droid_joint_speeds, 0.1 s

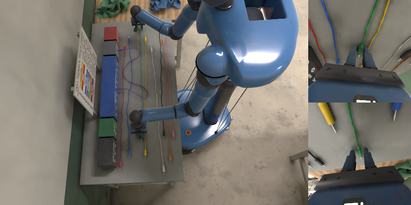R joints 37 13 84 -10 -89 53, 429 -527 872, 0 -21 -98, 100 0 0, 27. L joints 7 0 99 -12 -98 81, 436 309 872, 0 21 -98, -100 -1 0, 22. Torso joints 771. Base. Camera 276 700 2343, 4 -38 -92, -100 4 -6

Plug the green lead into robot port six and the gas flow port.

[0.00, -0.01, -0.02, 0.00, 0.03, 0.00, 0.72, 0.00, 0.00, -0.05, 0.00, 0.05, 0.01, 0.76, 0.000, 0.000, 0.000, 0.00]
